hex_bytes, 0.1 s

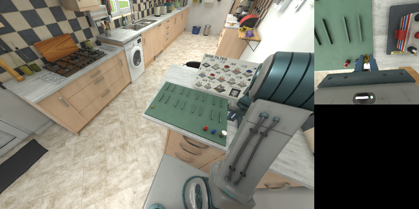R 452 545 351, -1 100 -1, 90 0 -43, 16. Base. Camera 669, 0 76 65, 100 0 0

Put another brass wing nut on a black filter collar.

8139327D27FE7EF787F12800800800
